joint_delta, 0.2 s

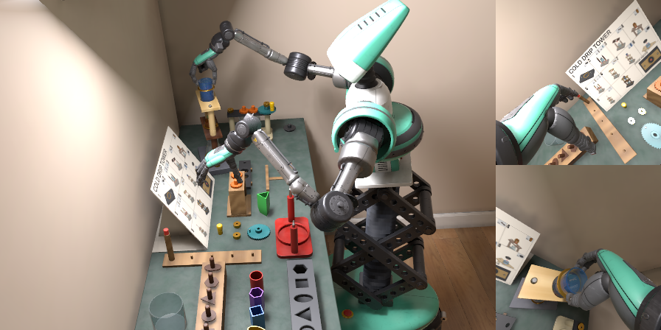R joints 93 25 -44 67 50 -93 20, 670 -183 378, 0 0 -100, 99 11 0, 49, tips 16 13 125, 24 77 125, 6 78 125, -10 43 56, -22 42 51. L joints 35 68 4 117 68 -94 24, 471 371 308, 0 0 -100, -100 0 0, 96, tips 15 12 123, 21 -106 124, 4 -106 125, -12 -107 122, -28 -104 102. Torso joints 231. Base. Camera 44 1656 1226, 21 -81 -54, -98 -21 -8

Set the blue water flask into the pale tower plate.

R481508501518497507506485t501518498i499491499m500491498r500500500l501499501 L501500499500500500500500 B500500500
